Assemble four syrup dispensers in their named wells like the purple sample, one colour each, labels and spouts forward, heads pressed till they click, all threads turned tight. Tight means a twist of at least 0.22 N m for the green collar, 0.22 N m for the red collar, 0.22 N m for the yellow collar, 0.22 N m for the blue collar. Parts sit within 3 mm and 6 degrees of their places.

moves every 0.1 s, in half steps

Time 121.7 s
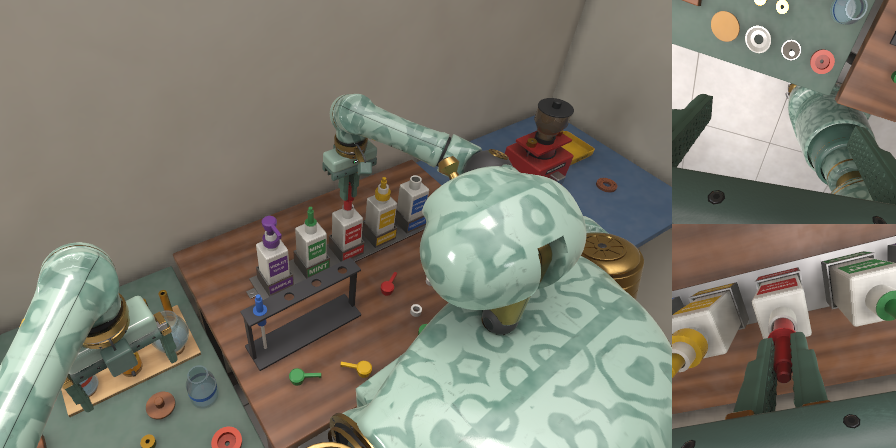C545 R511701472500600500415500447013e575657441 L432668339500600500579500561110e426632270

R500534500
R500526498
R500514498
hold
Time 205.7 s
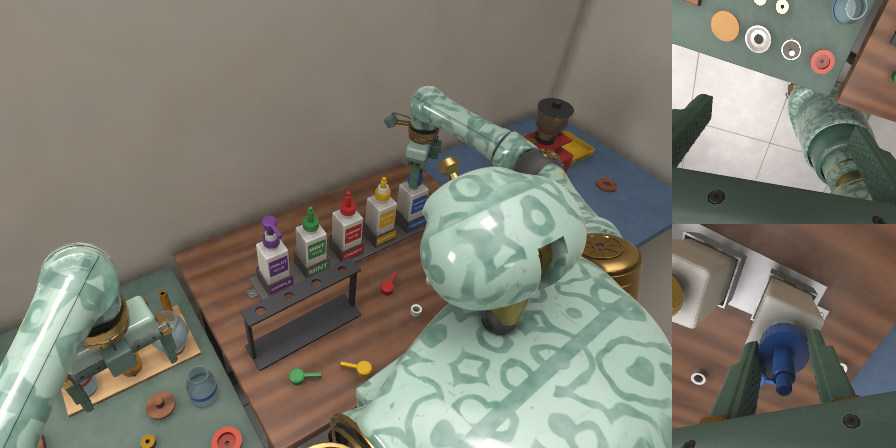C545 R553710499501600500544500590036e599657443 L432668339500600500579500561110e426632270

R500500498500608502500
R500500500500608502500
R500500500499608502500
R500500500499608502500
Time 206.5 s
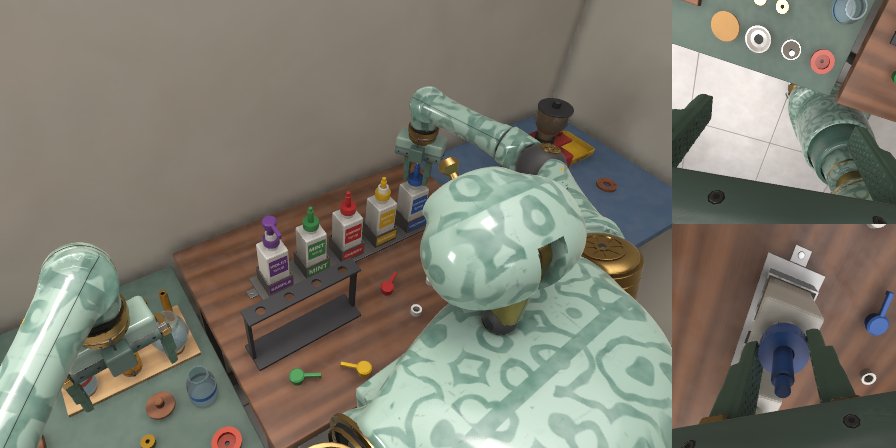C545 R554710499501600500587499451036e600654444 L432668339500600500579500561110e426632270

R498500500500608502500
R500500500500608502500
R500500500500584502500
R500500500502540501500
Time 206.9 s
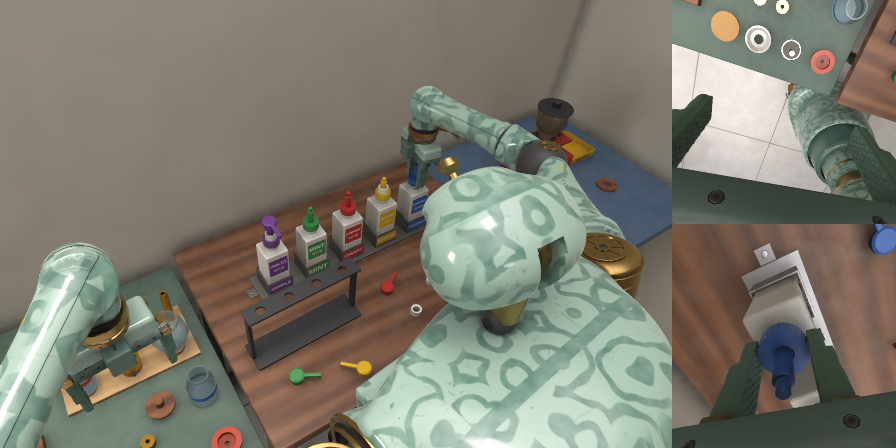C545 R553710499500600499531499405036e600653444 L432668339500600500579500561110e426632270

hold
hold
R500500500500500500514
hold
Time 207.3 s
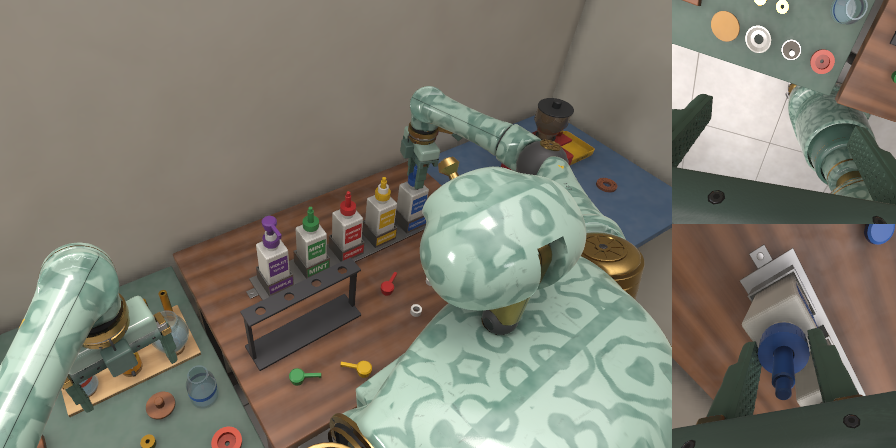C545 R553711499500600499527499404050e600653444 L432668339500600500579500561110e426632270

hold
hold
R502498500500492502500
R500498500500452502500e502496500
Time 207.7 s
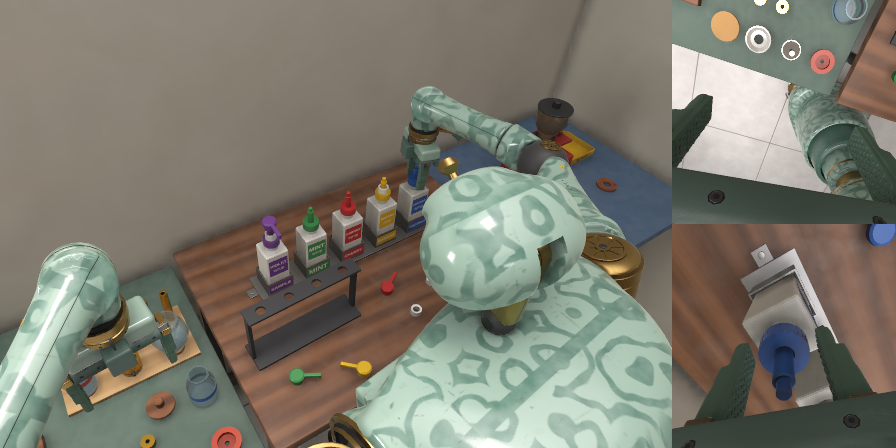C545 R553711499500600499533500406050e601653444 L432668339500600500579500561110e426632270

R500500500502408500500
R500500500502388500500
R500500500500386500500
R500498500500384500500
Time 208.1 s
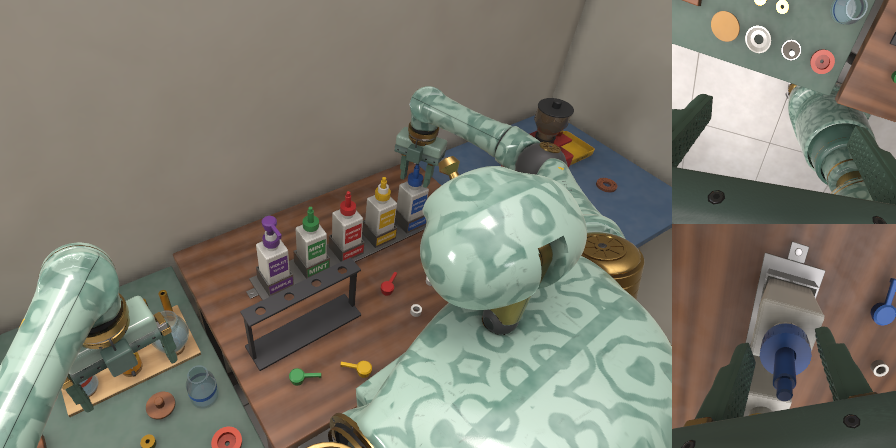C545 R553711499500600500592500460050e600654444 L432668339500600500579500561110e426632270

R502498500500384500500
R502500500502384500500
R502500500502384500500
R501500498500384500500
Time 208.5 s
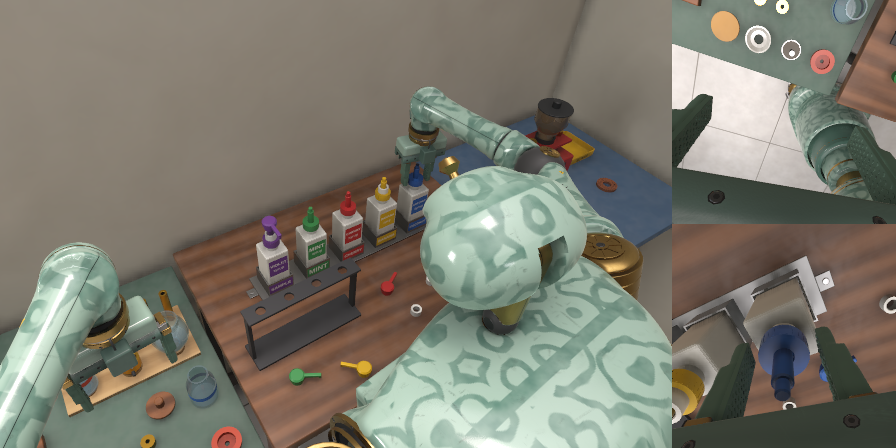C545 R553711499500600500589500545050e600656444 L432668339500600500579500561110e426632270

R500498498500384500500
R500498500500384500500
R500500500502384500500
R500500500502384500500
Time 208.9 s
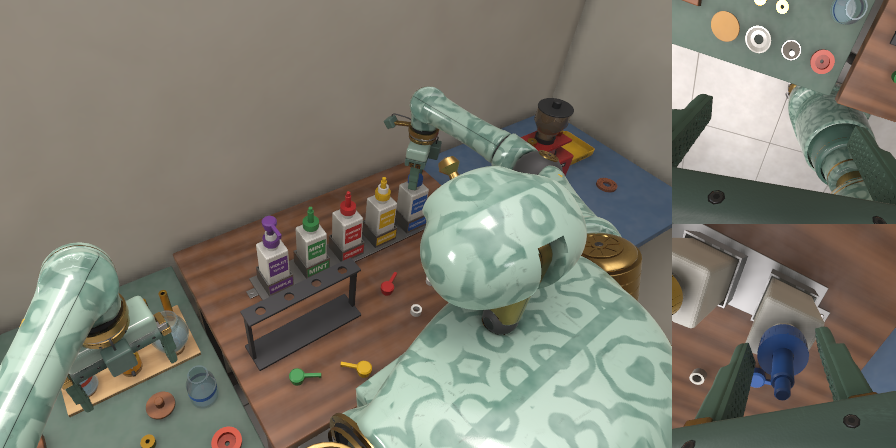C545 R553711499500600500523500597050e599658443 L432668339500600500579500561110e426632270

R500498500500384500500
R502498500500386500500e500502500
R502500500502384500500
R502498500502384500500
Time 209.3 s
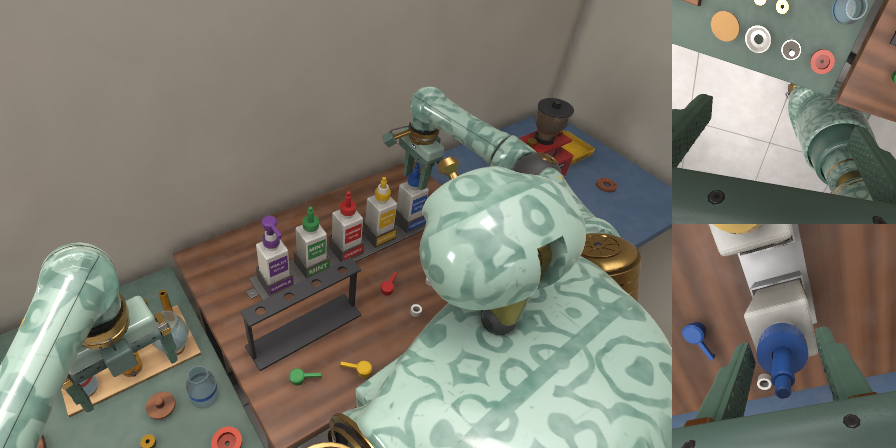C545 R553711499500600500440500580050e599659443 L432668339500600500579500561110e426632270

R500498498500392500500
R500498500500432500500
R500500500
hold
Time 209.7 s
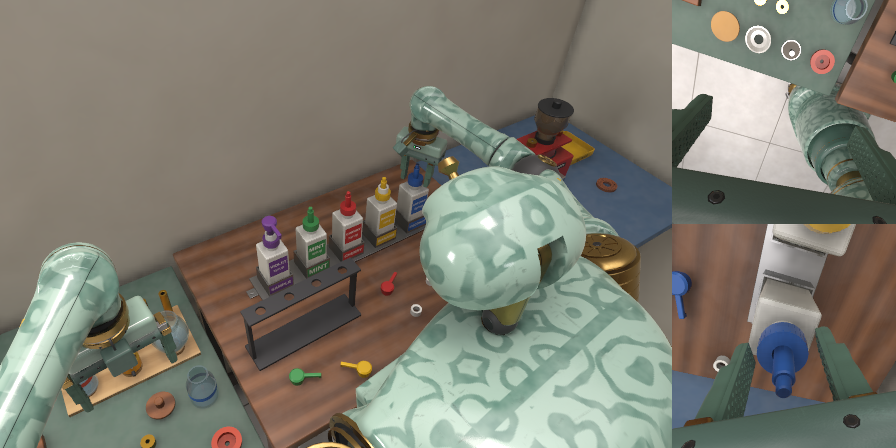C545 R553711499500600500413500549050e599660443 L432668339500600500579500561110e426632270

hold
R500500498500500500477
hold
hold
hold
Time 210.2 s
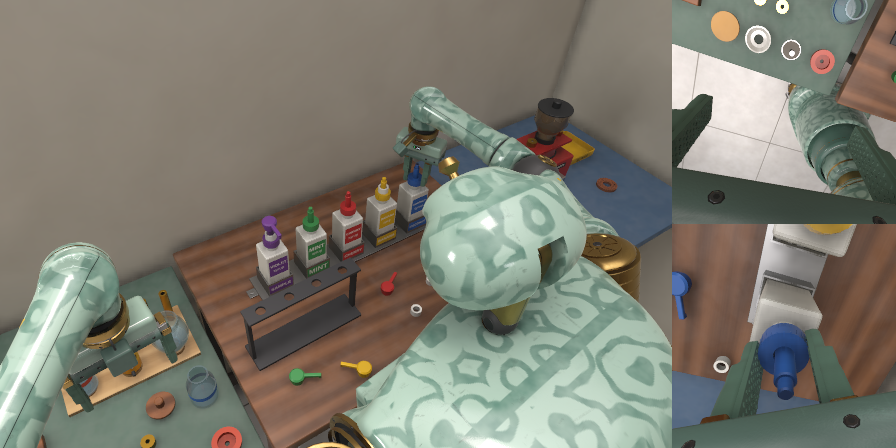C545 R553711499500600500413500549035e599661443 L432668339500600500579500561110e426632270

R500498500500508500500
R500498500500550500500
R500500500500594502490
R500500500500612502500
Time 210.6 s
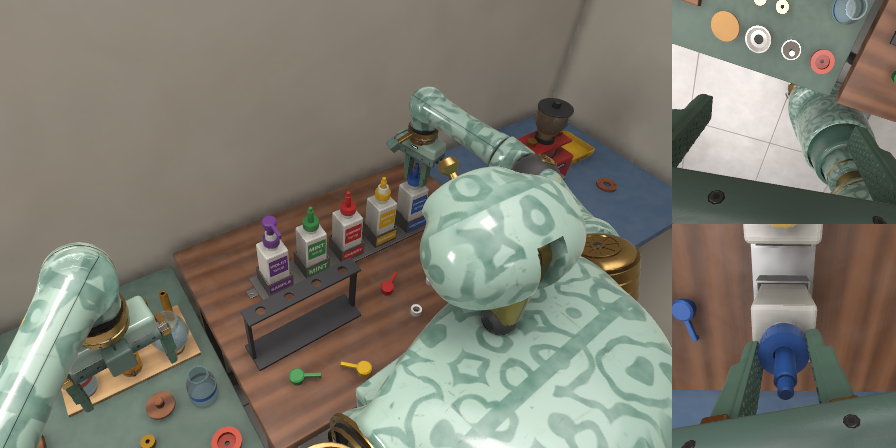C545 R553711499500600500436500577035e599660443 L432668339500600500579500561110e426632270

R500500500500616500500
R500500500500618500500
R500500498500618502500
R500500498500616502500
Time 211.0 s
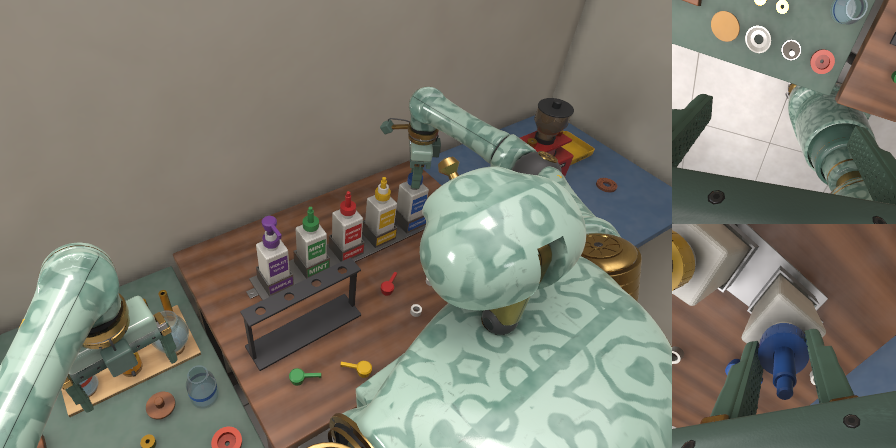C545 R553711499501600500519500598035e599659443 L432668339500600500579500561110e426632270

R500500500499616502500e505486503
R500500500499618502500
R498500500500618502500
R498500499500618502500
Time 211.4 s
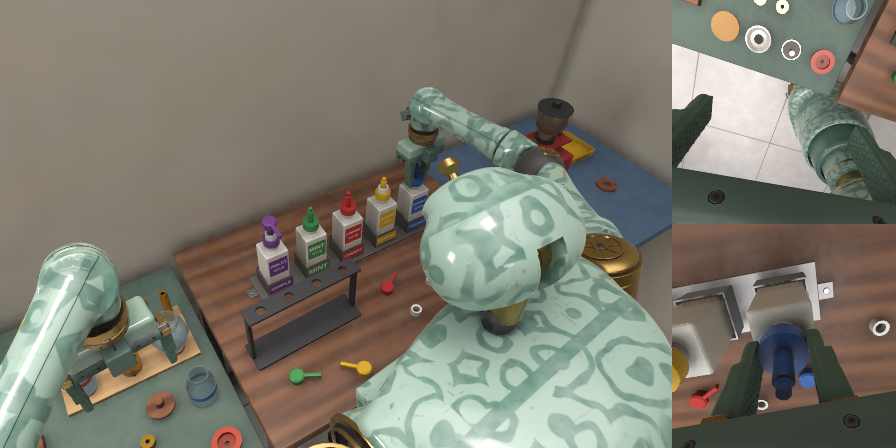C545 R553711499501600500588499548035e600656444 L432668339500600500579500561110e426632270

R498500500500618502500
R500500500500618502500
R500500500500618502500
R500500500500618502500
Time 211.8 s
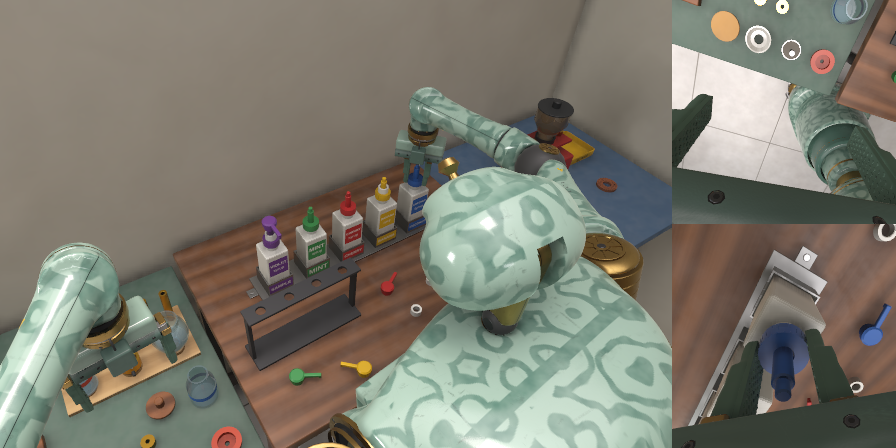C545 R553711499501600500592499462035e600655444 L432668339500600500579500561110e426632270

R500500500500612502500
R500500500500582502500
R498500500500550502500
R498500500500526502500
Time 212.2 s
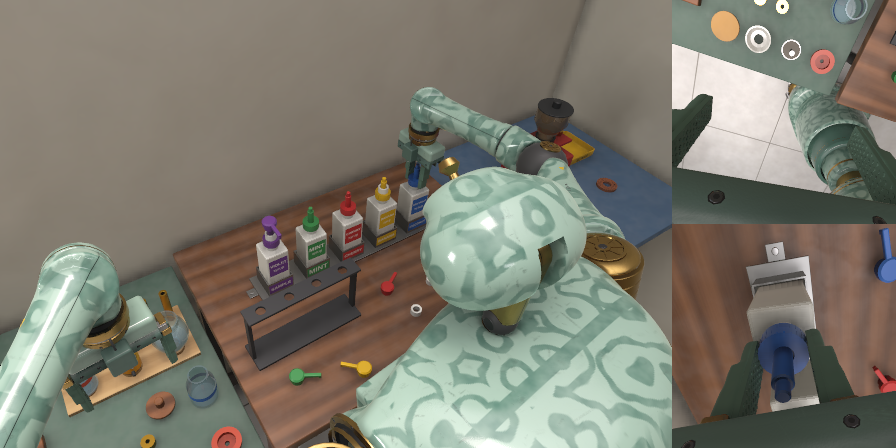C545 R554711499500600499556499417036e600654444 L432668339500600500579500561110e426632270

hold
hold
R499498502502506500516
hold
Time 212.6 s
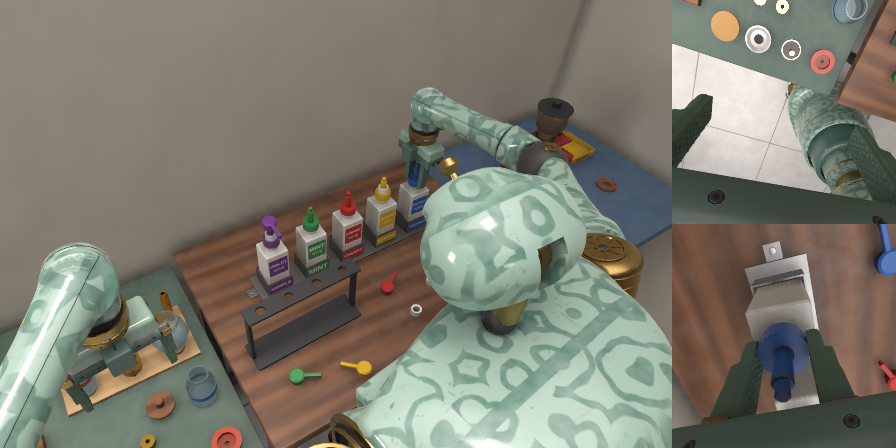C545 R553711499500600499553499415037e601654444 L432668339500600500579500561110e426632270

hold
R502500500
R501496498
R501480498
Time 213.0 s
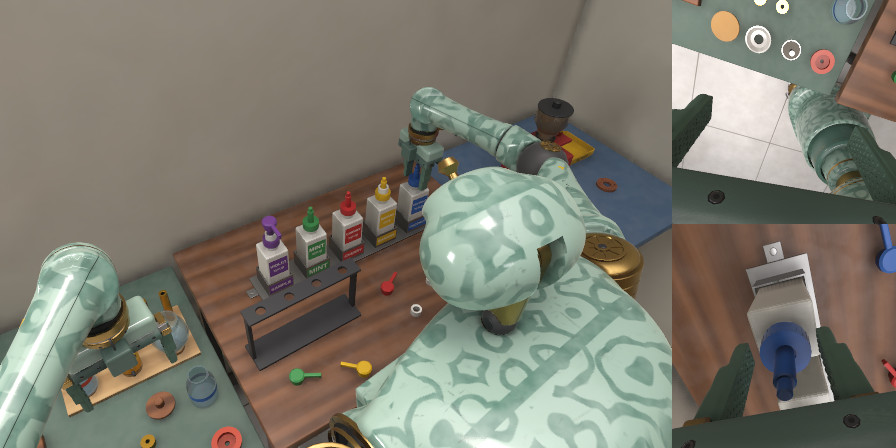C545 R553711499500600500551500414052e601654444 L432668339500600500579500561110e426632270

R502458500
R504430501
R513416501
R537448501
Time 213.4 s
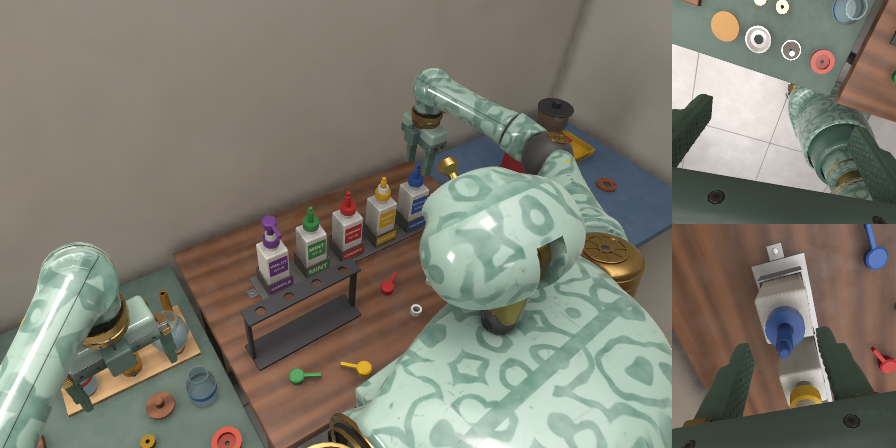C545 R554697499500600500551500414052e602648445 L432668339500600500579500561110e426632270

R567494504
R588542507
R595572508
R592588506
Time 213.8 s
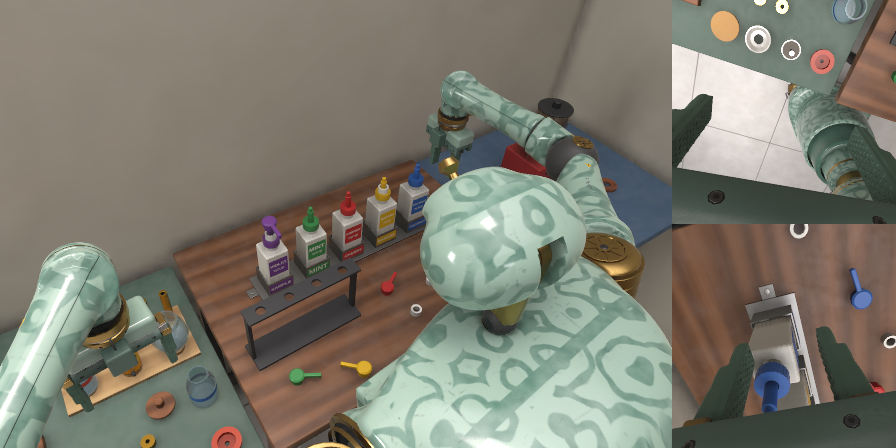C545 R571704501500600500551500414052e615650442 L432668339500600500579500561110e426632270

R586594506
R578598508
R567598506e516526488
R546578503
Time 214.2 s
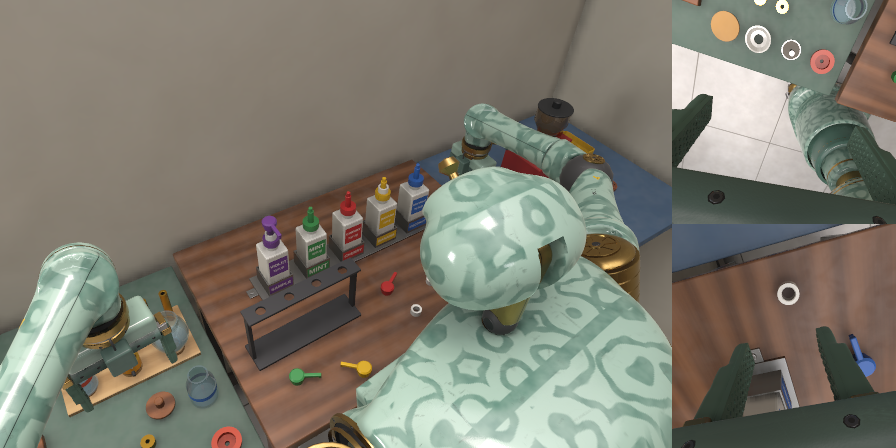C545 R588725502500600500551500414052e621657439 L432668339500600500579500561110e426632270

R525552500
R508526500
hold
hold
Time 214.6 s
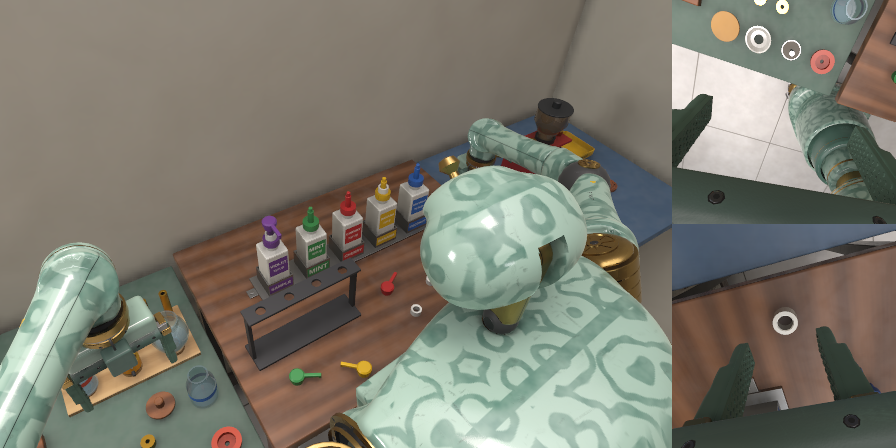C545 R592733502500600500551500414052e621660438 L432668339500600500579500561110e426632269

hold
hold
hold
R500498498
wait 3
R500516500500500500494
R502534500
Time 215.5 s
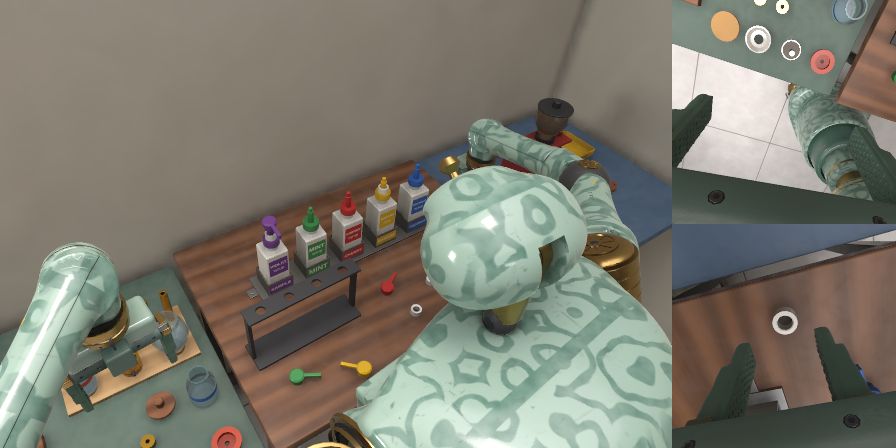C545 R592734502500600500551500414045e620660438 L432668339500600500579500561110e426632270

R501550498
R501556498
R502548500
R500530500
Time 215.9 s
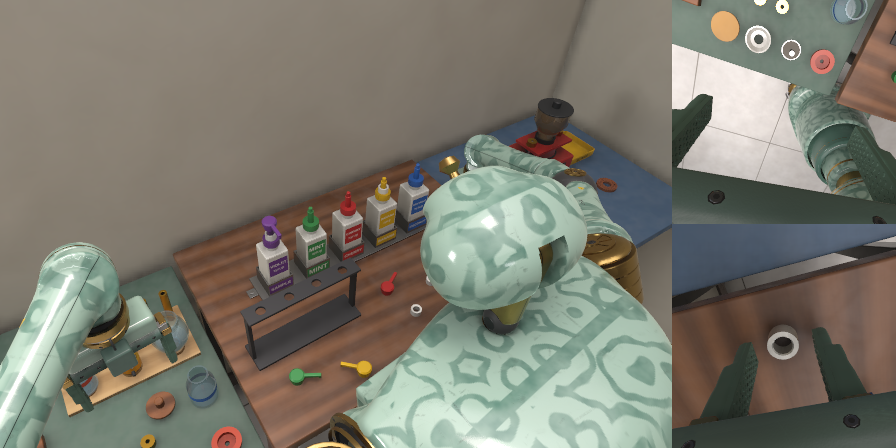C545 R592745502500600500551500414046e616666438 L432668339500600500579500561110e426632270

R500514500
hold
hold
hold
R500498498500500500475
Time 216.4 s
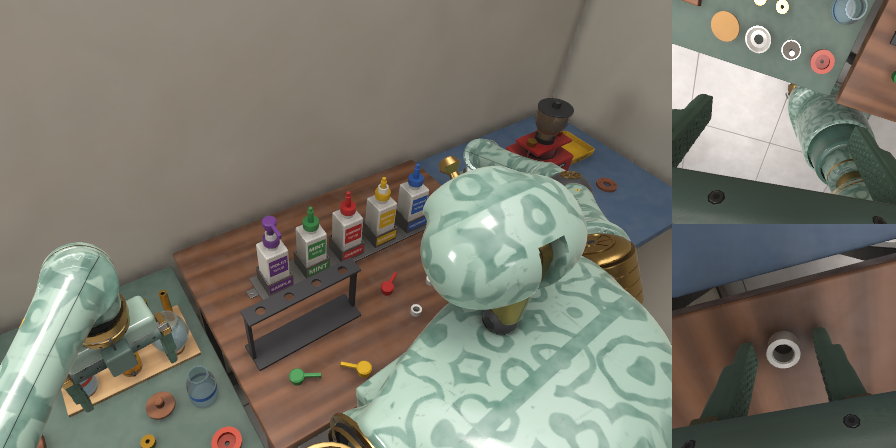C545 R592747502500600500551500414046e615667438 L432668339500600500579500561110e426632270

hold
R502500500
hold
R498488500
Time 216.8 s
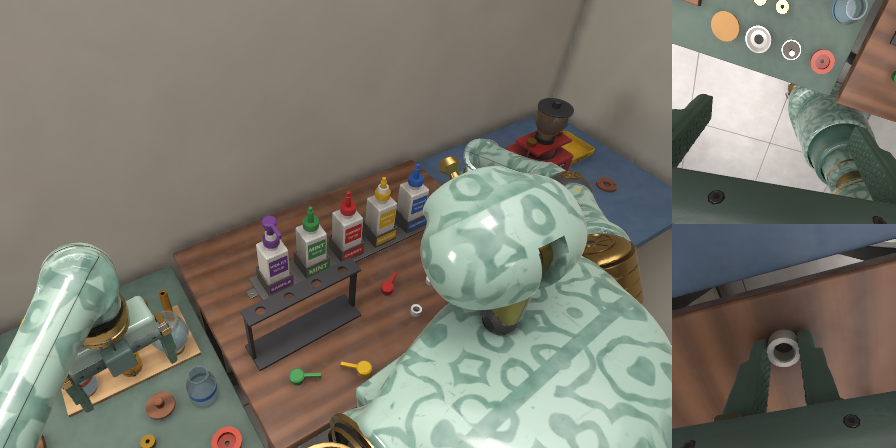C545 R592747502500600500551500414023e615667438 L432668339500600500579500561110e426632270

R496470499500500500496
R483440498
R464410496
R450392496
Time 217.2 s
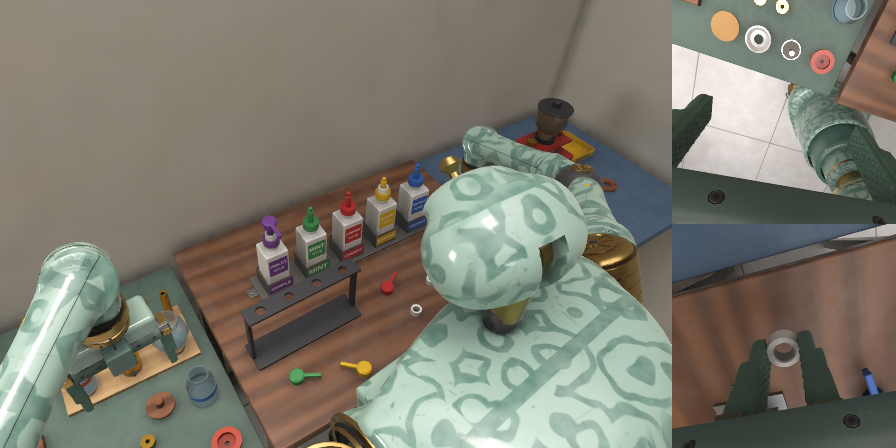C545 R588735502500600500551500414023e619661439 L432668339500600500579500561110e426632270

R441386494
R435386493
R431388494498496500500
R426392493498486500500
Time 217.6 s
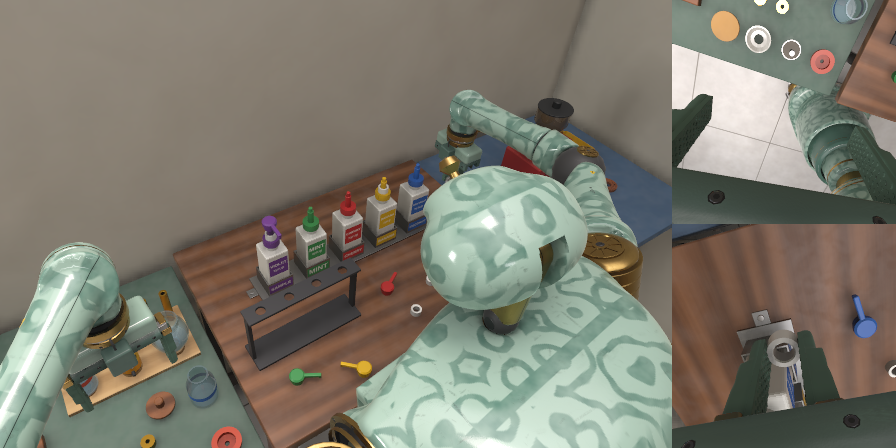C545 R574710501500600500552500415023e616653441 L432668339500600500579500561110e426632270

R424396492500476500500
R424410494500472500500
R429432495500474500500
R443468495500480500500
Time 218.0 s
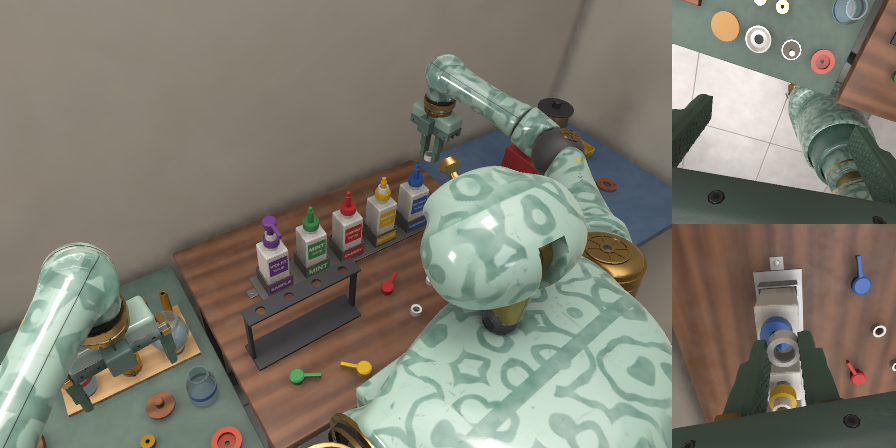C545 R558691499500600500567500426023e604646444 L432668339500600500579500561110e426632270

R466506496500488500500
R487522497500494500500
hold
R500502500
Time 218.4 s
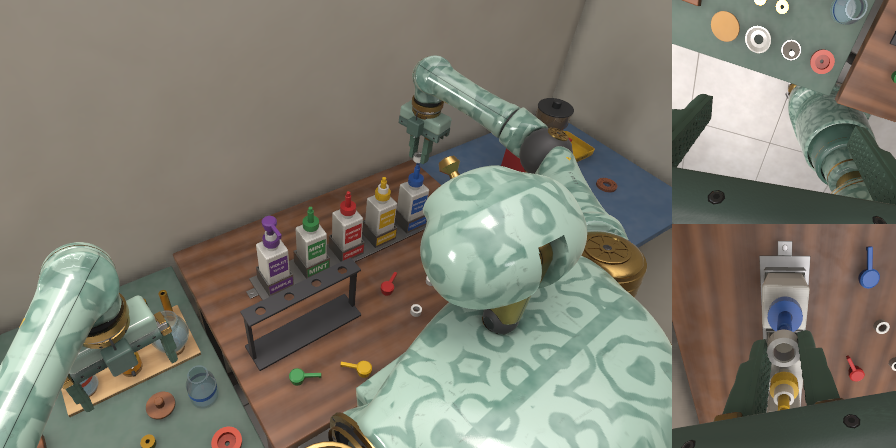C545 R553693499500600500571500430023e600646445 L432668339500600500579500561110e426632270

hold
hold
R501516498
R503534497e506510501
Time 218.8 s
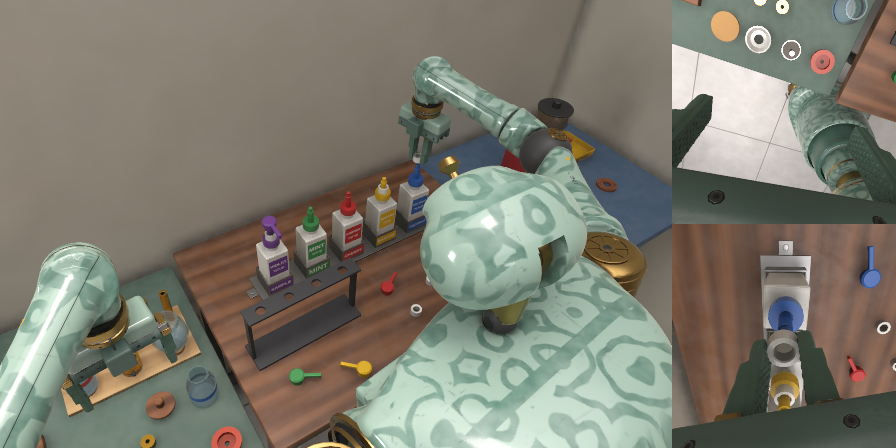C545 R553694499500600500571500430023e601647445 L432668339500600500579500561110e426632270

R502546500
R500546500
R500542498
R502534500
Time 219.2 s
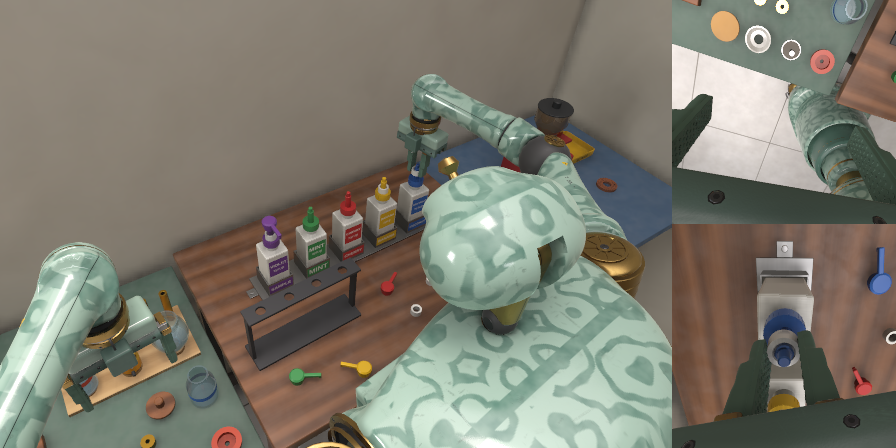C545 R553704499500600500571500430023e601651444 L432668339500600500579500561110e426632270

R502518500
hold
hold
R500500500500500500522
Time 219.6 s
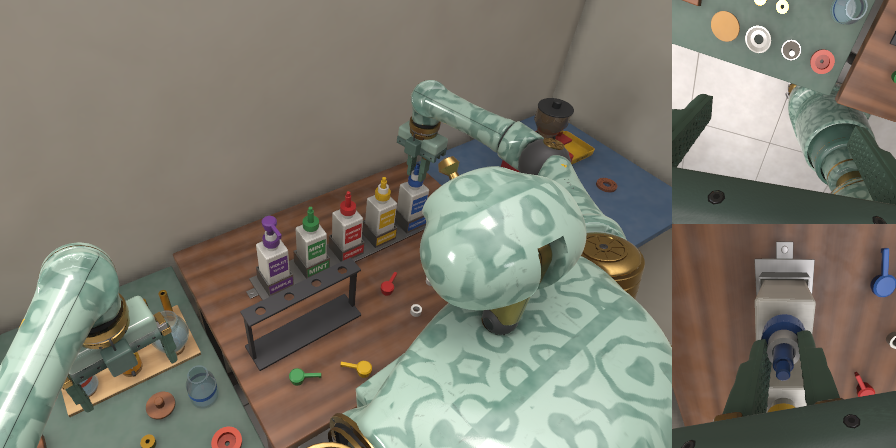C545 R553707499500600500571500430023e601652444 L432668339500600500579500561110e426632270

hold
hold
hold
R500486498
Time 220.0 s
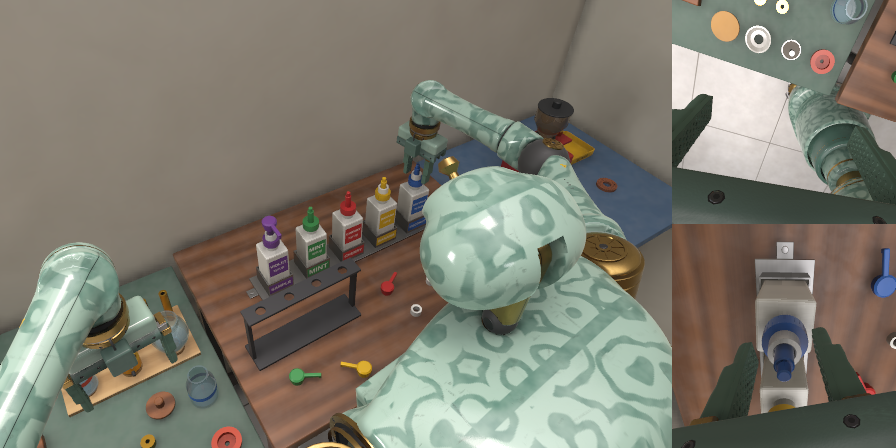C545 R553707499500600500571500430045e601652444 L432668339500600500579500561110e426632270

R500464498500498500500
R502438491500494500500
R505420478500488500500
R511440452500482500500
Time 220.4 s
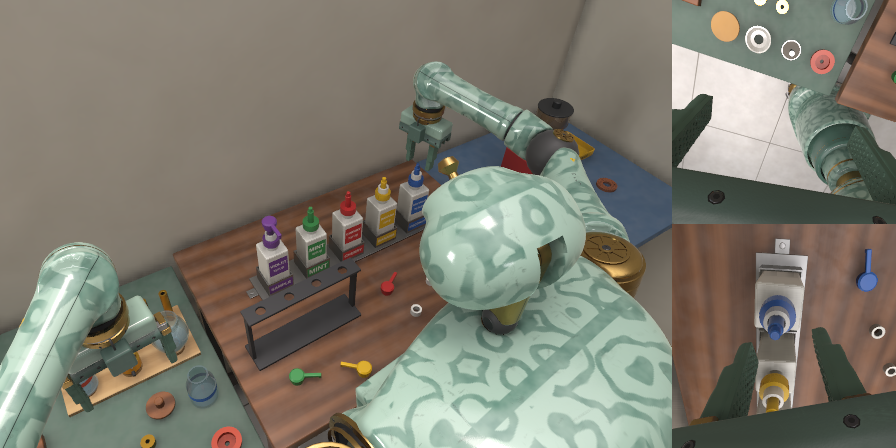C545 R554693496500600500576500435045e604647445 L432668339500600500579500561110e426632270

R515490416500478500500
R518540397498474500500
R519572392498470500500
R518588395498470500500
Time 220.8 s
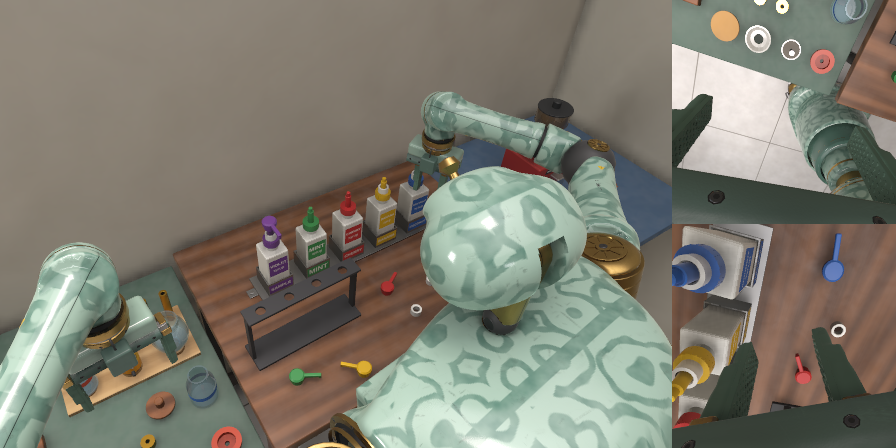C545 R557703474500600501587501451045e620650441 L432668339500600500579500561110e426632270

R516598397498468499500
R516602404498470499500
R515604410498474500500
R515590424498480500500
